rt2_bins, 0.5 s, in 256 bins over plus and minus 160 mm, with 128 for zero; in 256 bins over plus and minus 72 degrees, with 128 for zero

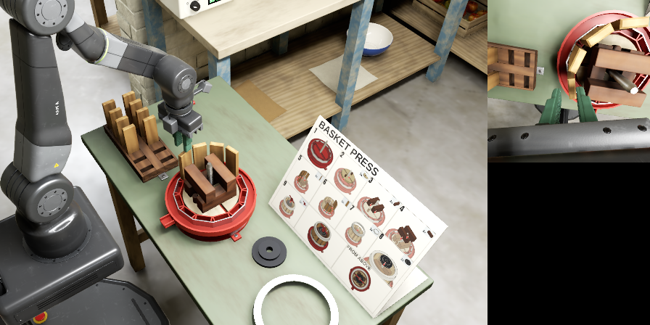R 431 7 196, 0 0 -100, 25 -97 0, 22. Base. Camera -5 -865 1210, 39 54 -75, 82 -58 1

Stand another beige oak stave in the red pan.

0 129 211 135 128 128 114 186 128 128 128
